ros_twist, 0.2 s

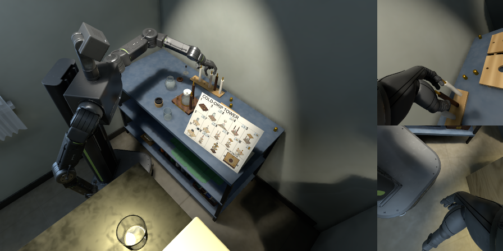R -49 -298 439, -62 8 -78, 78 0 -62, 81, tips 13 -10 103, 18 89 104, 3 90 105, -11 90 102, -24 88 86. L 622 435 1000, 16 5 -99, -94 -29 -16, 32, tips 12 -17 105, 20 -62 105, 5 -61 105, -8 -34 56, -18 -33 50. Base. Camera 559 -795 1952, -3 63 -78, 99 10 4

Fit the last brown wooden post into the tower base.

right_twist: {linear: {x: 0.000, y: 0.000, z: 0.000}, angular: {x: 0.00, y: 0.00, z: 0.00}}
right_gripper: {position: 0.081}
right_thumb: {thumb_x: 0.000, thumb_y: 0.000, thumb_z: 0.000}
right_index: {index_x: 0.000, index_y: 0.000, index_z: 0.000}
right_middle: {middle_x: 0.000, middle_y: 0.000, middle_z: 0.000}
right_ring: {ring_x: 0.000, ring_y: 0.000, ring_z: 0.000}
right_little: {little_x: 0.000, little_y: 0.000, little_z: 0.000}
left_twist: {linear: {x: 0.119, y: 0.166, z: -0.041}, angular: {x: -0.06, y: 0.14, z: -0.04}}
left_gripper: {position: 0.032}
left_thumb: {thumb_x: 0.000, thumb_y: 0.000, thumb_z: 0.000}
left_index: {index_x: 0.000, index_y: 0.000, index_z: 0.000}
left_middle: {middle_x: 0.000, middle_y: 0.000, middle_z: 0.000}
left_ring: {ring_x: 0.000, ring_y: 0.000, ring_z: 0.000}
left_little: {little_x: 0.000, little_y: 0.000, little_z: 0.000}
cmd_vel: {linear: {x: 0.000, y: 0.000}, angular: {z: 0.00}}
